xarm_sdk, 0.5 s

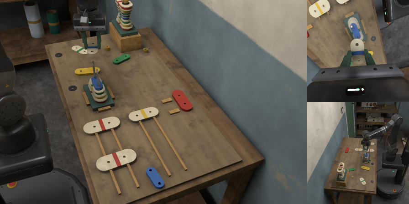R 406 141 232, 0 1 -100, -96 27 0, 39. Camera 250 -843 823, 29 69 -67, 93 -36 4
arm.set_servo_cartesian([406.0, 141.0, 231.6, 179.9, 0.5, -105.4])
arm.set_gripper_position(298)

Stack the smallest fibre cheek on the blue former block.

arm.set_servo_cartesian([398.0, 94.8, 213.1, 179.9, -0.2, -88.4])
arm.set_gripper_position(199)
